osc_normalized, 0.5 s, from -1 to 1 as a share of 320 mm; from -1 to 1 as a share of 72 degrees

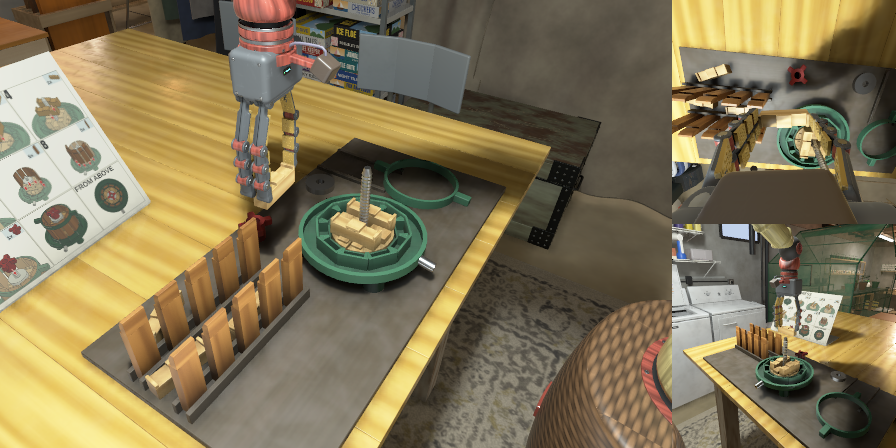R 627 160 187, 1 1 -100, 27 -96 -1, 80. Camera 195 548 558, 49 -60 -63, -76 -64 2

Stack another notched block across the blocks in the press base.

[-0.161, -0.271, -0.020, 0.001, 0.001, -0.095, -0.07]
